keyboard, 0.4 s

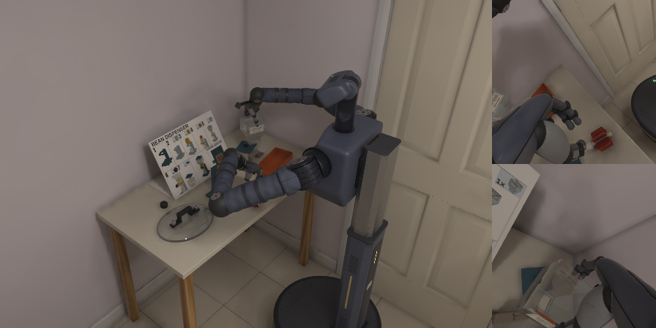R 37 1217 2151, 19 98 8, -40 1 91, 85, tips 16 -4 124, 24 95 125, 6 96 125, -10 43 56, -22 42 51. L 37 1308 1723, 4 100 3, -76 5 -64, 23, tips 15 -26 124, 24 -64 125, 6 -64 125, -10 -40 65, -21 -39 59. Base. Camera 1441, 0 57 82, 100 0 0

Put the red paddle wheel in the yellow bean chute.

R> x15 thumb -1 0 0 L> d5 f44 s2 e1 x9 thumb 0 -3 0
